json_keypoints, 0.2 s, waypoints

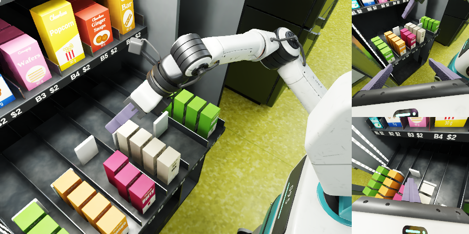R 568 79 177, 52 39 -76, 18 -92 -35, 0. L 282 345 166, 52 -58 -62, -69 -72 9, 128. Camera 279 343 675, 27 -57 -77, -87 -49 5
{"right": {"points": [505.9, 32.0, 268.1, 566.1, 88.1, 180.1, 569.7, 69.7, 173.1]}, "left": {"points": [219.9, 414.7, 240.8, 231.1, 291.7, 172.8, 333.6, 397.7, 159.1]}}

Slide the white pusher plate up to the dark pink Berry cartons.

{"right": {"points": [523.0, 45.5, 256.4, 587.9, 95.5, 168.1, 589.9, 76.5, 161.2]}, "left": {"points": [219.8, 414.6, 240.9, 230.9, 291.5, 173.0, 333.5, 397.3, 159.3]}}
